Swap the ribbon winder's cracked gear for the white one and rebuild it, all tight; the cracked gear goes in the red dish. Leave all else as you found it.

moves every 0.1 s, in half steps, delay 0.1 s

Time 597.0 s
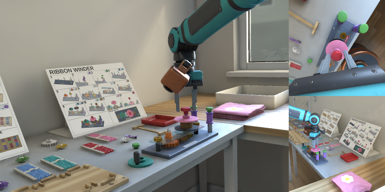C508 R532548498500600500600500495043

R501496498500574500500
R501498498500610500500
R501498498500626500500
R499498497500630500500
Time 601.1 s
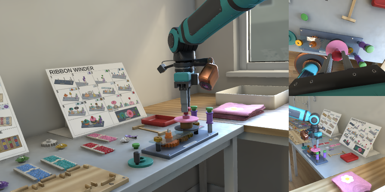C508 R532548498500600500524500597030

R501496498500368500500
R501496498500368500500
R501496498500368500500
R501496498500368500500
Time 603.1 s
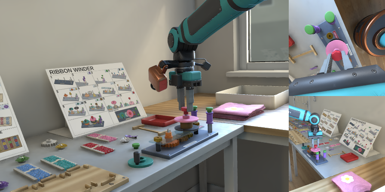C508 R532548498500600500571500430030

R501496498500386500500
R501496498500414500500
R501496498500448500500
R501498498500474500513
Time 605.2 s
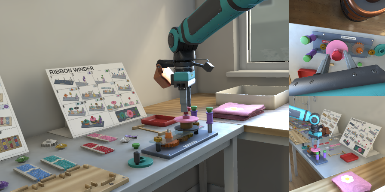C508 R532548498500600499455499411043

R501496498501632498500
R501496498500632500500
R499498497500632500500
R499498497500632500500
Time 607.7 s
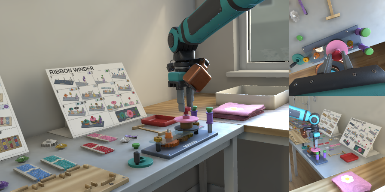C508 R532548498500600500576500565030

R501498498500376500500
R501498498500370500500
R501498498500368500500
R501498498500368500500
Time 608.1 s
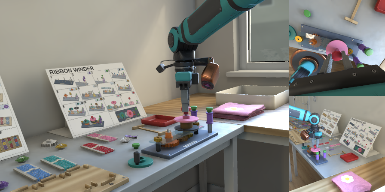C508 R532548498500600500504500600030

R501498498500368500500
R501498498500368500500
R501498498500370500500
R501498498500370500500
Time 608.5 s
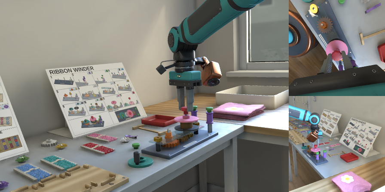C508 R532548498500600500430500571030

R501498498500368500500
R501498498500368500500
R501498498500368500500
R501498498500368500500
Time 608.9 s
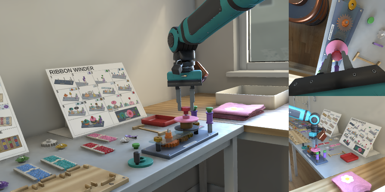C508 R532548498500600500400500498030

R501498498500368500500
R501498498500368500500
R501498498500370500500
R501498498499370502500
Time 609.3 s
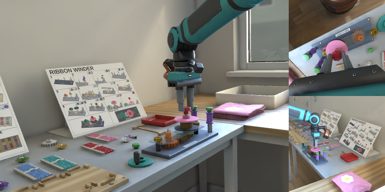C508 R532548498500600500426500433030

R501498498499368502500
R501498498499368502500
R501498498500368500500
R501498498500368500500
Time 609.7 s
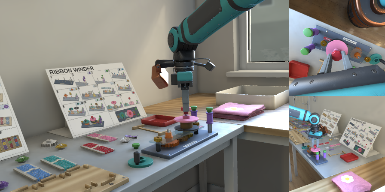C508 R532548498500600500508500400030

R501498498500368500500
R501498498500368500500
R501498498500370500500
R501498498500370500500
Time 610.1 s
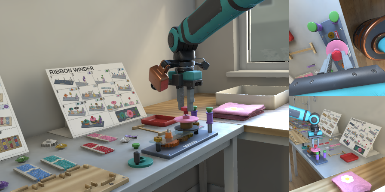C508 R532548498500600500578500437030

R501498498500386500500
R501498498500414500500
R501498498500448500500
R501498498500476500513
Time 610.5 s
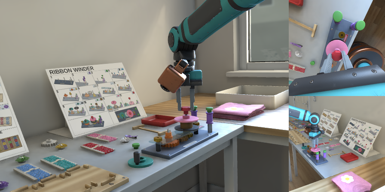C508 R532548498500600500600500490030

hold
hold
R501498498500528500500
R501498498500572500500
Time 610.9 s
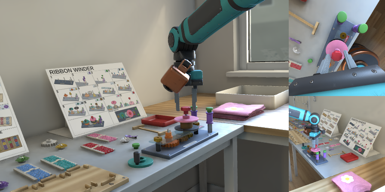C508 R532548498500600500600500493043

R501496498500610500500
R499496497500626500500
R499496497500630500500
R501498498500632500500
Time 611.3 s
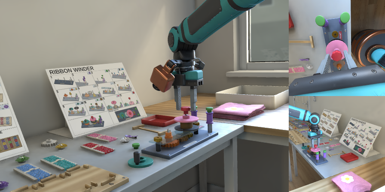C508 R532548498500600500569500427043

R501498498500632500500
R501498496500632500500
R501498496502632501500
R501498498502632501500
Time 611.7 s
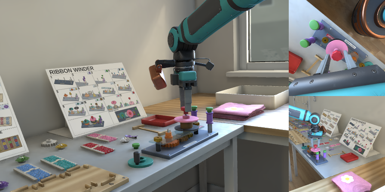C508 R532548498500600499504499400043

R501498498500630500500
R499498497500630500500
R499498497500630500500
R501496498501632498500
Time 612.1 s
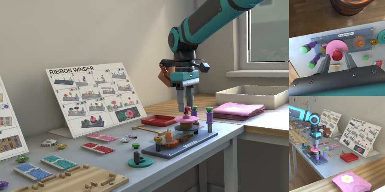C508 R532548498500600499430499428043

R501496498501632498500
R501498498501632498500
R499498497500632500500
R501498498500632500500
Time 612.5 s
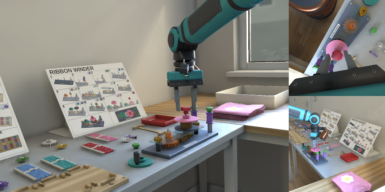C508 R532548498500600500401500512043

R501496498500632500500
R501498498501630498500
R499498497500630500500
R499498497500630500500
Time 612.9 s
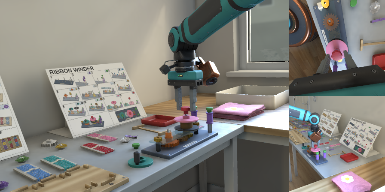C508 R532548498500600500433500574043

R501496498500632500500
R501496498500632500500
R501498498500632500500
R501498498500632500500
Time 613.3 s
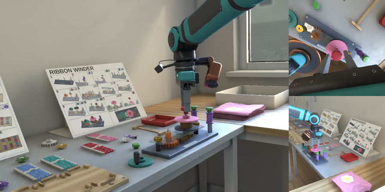C508 R532548498500600500508500600043

R501498498498622499500
R501498498498598499500
R501498498500566500500
R501498496500534500500
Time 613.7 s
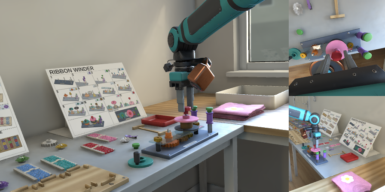C508 R532548498500600500570500571043

R499496496500512500460
R499498497500502500460
R501498498500500500467
hold
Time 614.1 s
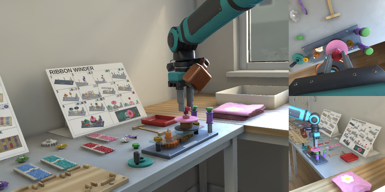C508 R532548498500600500577500564030

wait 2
R501498498500454500500
R501498498500406500500
R501498498500372500500
R501498498499366502500
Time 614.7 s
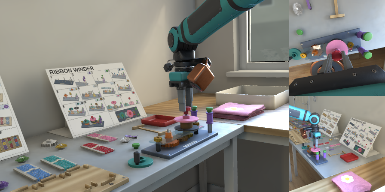C508 R532548498500600500551500586030

R501498498499366502500
R501498498500366500500
R501498498500364500500
R501498498500364500500
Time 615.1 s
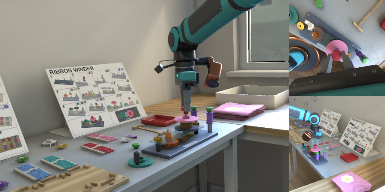C508 R532548498500600500471500596030

R501498498500364500500
R501498498500364500500
R501498498500364500500
R501498498500366500500
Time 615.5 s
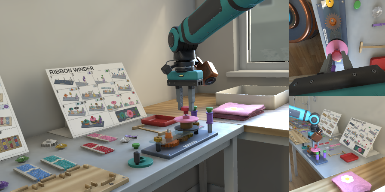C508 R532548498500600500414500551030

R501498498500366500500
R501498498500366500500
R501498498500364500500
R501498498500364500500
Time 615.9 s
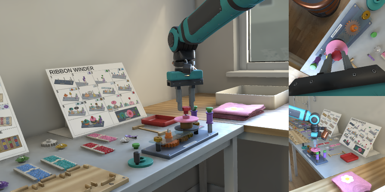C508 R532548498500600500404500471030

R501498498500364500500
R501498498500364500500
R501498498500364500500
R501498498500366500500
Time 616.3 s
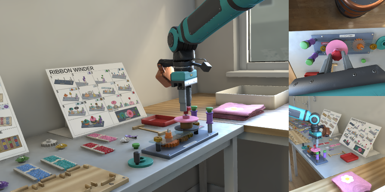C508 R532547498500600500468500405030

R501496498500366500500
R503494499499366502500
R501492498499364502500
R501492498500370500500
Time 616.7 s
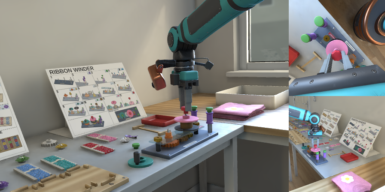C508 R532547498500600500549500413030

R501494498500400500500
R501496498500436500500
R501498498500470500500
hold
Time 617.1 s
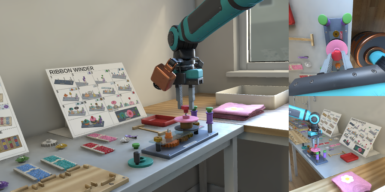C508 R532547498500600500588500453030

hold
hold
R501486498
R497474497
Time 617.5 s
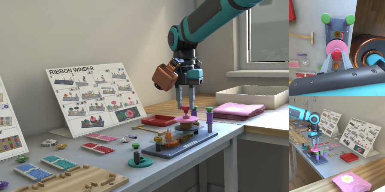C508 R532546498500600500589500455030

R484464497
R467470498500504500500
R444498499500506500500
R425532499500508500500
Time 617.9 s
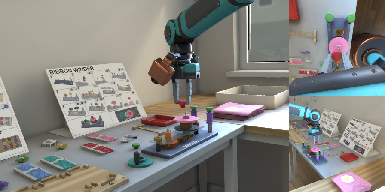C508 R527542498500600500588500453030

R404566499500510500500
R393584500499512502500
R391594499501512503500
R399594500501512503500
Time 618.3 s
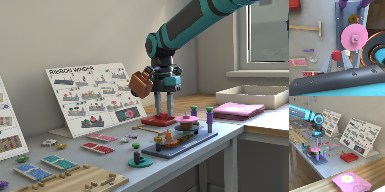C508 R509556499501600499585499448030

R423584497
R451570497499506502500
R476550497
R492532500
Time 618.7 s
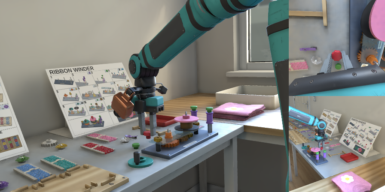C508 R498569499500600499583500444030

R498516499
R501506498502500501513
hold
hold
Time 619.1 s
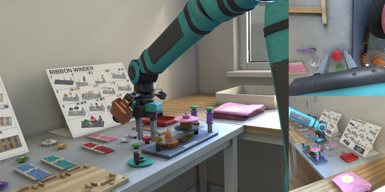C508 R498572499500600500583500444043

hold
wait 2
R501484498
R501466498
R503434499
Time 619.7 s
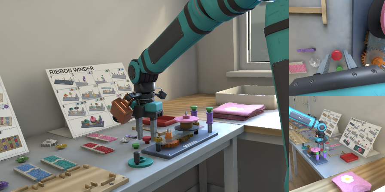C508 R498570499500600500583500444043

R507410498
R525394500500502500500
R553396498500506500540
R593414498500510500540
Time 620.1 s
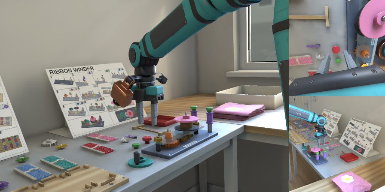C508 R500555499499600500582501443043

R625440497501514498540
R635468496501516498526
R625492495499514497500
R595528496498510499500
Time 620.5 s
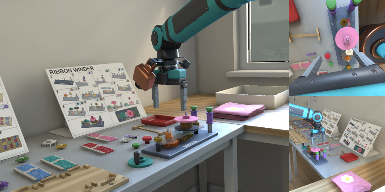C508 R521546498500600500577501437099

R563560499500508500500
R532580498501504498500
R513578498
R503558497
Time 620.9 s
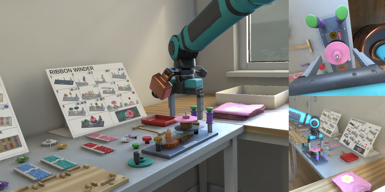C508 R532556498500600500575500434099

R499538497
R499518497
R499508497500500500460
R501500498500500500460
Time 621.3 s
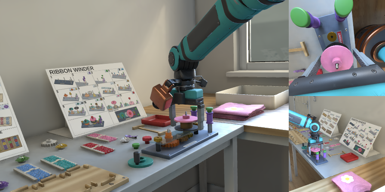C508 R532563498500600500575500434099

R501498498500500500460
hold
R501498498502500501460
R501498498502500501490
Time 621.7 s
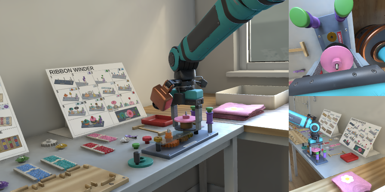C508 R532563498500600500575500434081

R501498498500500500490
R501498498500500500490
hold
hold
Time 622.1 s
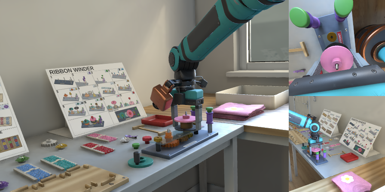C508 R532563498500600500575500434081

hold
hold
R499484497
R499468497
R501436498
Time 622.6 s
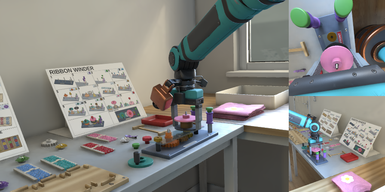C508 R532561498500600500575500434081

R501410498
R504384499500504500500
R510376501500510500500
R532388510500532500500
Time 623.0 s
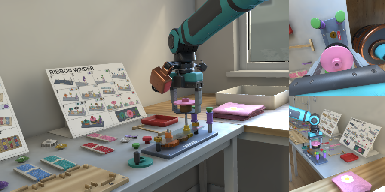C508 R532546498500600500574500433081

R556412522500558500500
R582448532500582500500
R594478542500596500500
R591502550501604498500
